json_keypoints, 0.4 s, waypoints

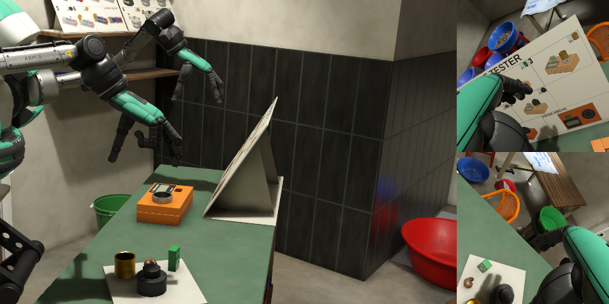R 446 -275 258, 0 0 -100, 100 0 0, 96, tips 15 -12 123, 23 106 124, 6 106 125, -10 40 68, -21 38 63. L 555 171 294, 0 0 -100, -100 0 0, 96, tips 15 12 123, 21 -106 124, 4 -106 125, -13 -107 122, -28 -104 102. Base. Camera 510 -1332 572, 9 96 -27, 100 -8 6
{"right": {"points": [445.7, -275.3, 378.3, 387.6, -275.3, 258.3, 503.6, -275.3, 258.3], "thumb": [15.1, -12.3, 123.0], "index": [23.2, 105.5, 124.3], "middle": [5.9, 106.3, 125.3], "ring": [-9.9, 40.0, 67.7], "little": [-21.3, 38.5, 62.5]}, "left": {"points": [555.4, 171.5, 413.8, 497.3, 171.4, 293.8, 613.3, 171.4, 293.7], "thumb": [15.1, 12.0, 123.1], "index": [21.1, -105.7, 124.2], "middle": [4.0, -106.2, 125.3], "ring": [-12.5, -106.9, 121.5], "little": [-28.1, -104.4, 102.2]}, "base": [0.0, 0.0, 0.000]}

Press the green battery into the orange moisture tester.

{"right": {"points": [438.9, -346.0, 364.9, 383.9, -321.8, 245.9, 497.1, -347.2, 245.0], "thumb": [14.9, -12.0, 123.1], "index": [23.1, 105.6, 124.3], "middle": [6.0, 106.3, 125.3], "ring": [-9.9, 40.0, 65.7], "little": [-21.3, 38.6, 59.8]}, "base": [0.0, -0.1, 0.000]}
